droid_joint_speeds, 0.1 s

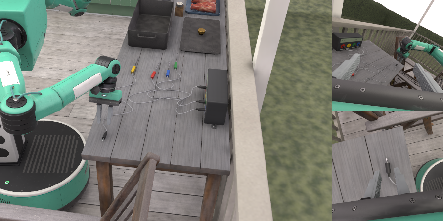R joints 86 70 -88 123 -102 108 -28, 450 -410 75, -7 -35 -93, -98 19 1, 27. L joints 28 52 0 135 -75 53 2, 453 177 328, 37 -93 -8, -89 -38 25, 110. Torso joints 530. Base. Camera 598 -1526 1054, 6 77 -64, 100 -3 5

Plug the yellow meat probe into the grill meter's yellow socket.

[-0.10, 0.01, -0.05, -0.02, -0.11, -0.11, 0.00, 0.75, 0.01, 0.00, 0.00, 0.00, 0.00, 0.00, 0.01, 0.00, -0.001, 0.000, 0.000, 0.00]
